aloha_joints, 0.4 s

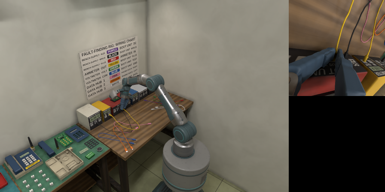R joints 10 43 72 21 68 -18, 689 -30 55, 1 34 -94, 1 94 34, 7. Torso joints 23. Base. Camera -455 1008 1087, 56 -66 -51, -77 -64 -1
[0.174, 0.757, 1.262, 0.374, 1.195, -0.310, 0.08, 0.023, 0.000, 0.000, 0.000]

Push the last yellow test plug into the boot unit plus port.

[0.170, 0.756, 1.261, 0.374, 1.198, -0.306, 0.22, 0.023, 0.000, 0.000, 0.000]
